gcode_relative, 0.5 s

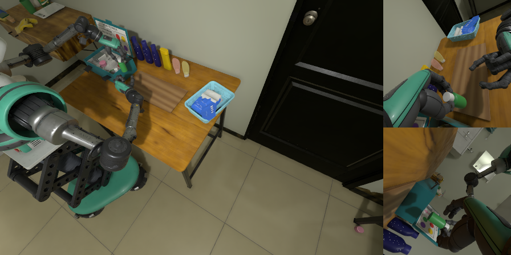R 493 -158 855, 89 46 0, -46 89 0, 48, tips 15 15 124, 24 78 125, 6 78 125, -10 40 66, -22 39 59. L 556 -82 905, -3 -2 -100, -52 85 0, 15, tips 14 -31 124, 23 -60 125, 6 -60 124, -10 -43 56, -22 -42 51. Base. Camera 31 -874 1528, 42 30 -86, 47 -88 -7

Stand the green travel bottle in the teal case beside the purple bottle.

T2 G91 G1 X5.1 Y83.4 Z-1.6 A0.5 B-1.0 C5.3 S0.0
